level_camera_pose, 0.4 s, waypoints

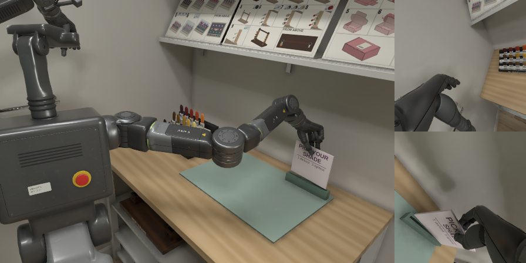R 452 474 950, 29 88 -36, 79 -2 61, 0, tips 15 39 124, 23 54 125, 6 53 126, -10 42 56, -22 42 51. L -464 141 1070, 0 100 8, -1 8 -100, 96, tips 15 12 123, 21 -106 124, 4 -106 125, -13 -107 122, -28 -104 102. Base. Camera 650, 1 39 92, 100 -3 0
R613619487529588464579498561000t500500500i500500500m500500500r500500500l500500500 L384535517500600508499508400096t500500500i500500500m500500500r500500500l500500500 B500500500

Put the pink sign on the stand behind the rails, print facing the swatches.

R608612493530589464579499562000t501517493i498493497m500490495
